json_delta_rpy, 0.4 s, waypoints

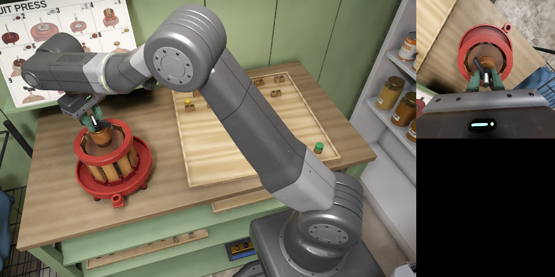R 490 475 250, 0 0 -100, -68 73 0, 25. Base. Camera -163 300 833, 64 -14 -75, -27 -96 -5

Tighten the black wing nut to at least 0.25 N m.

{"arm": {"position": {"x": -0.5, "y": -0.3, "z": -0.1}, "rotation": {"roll": -0.1, "pitch": 0.1, "yaw": -3.2}, "grip": 0.00}, "base": {"forward": 0.0, "left": -0.1, "turn_left": 0.0}}
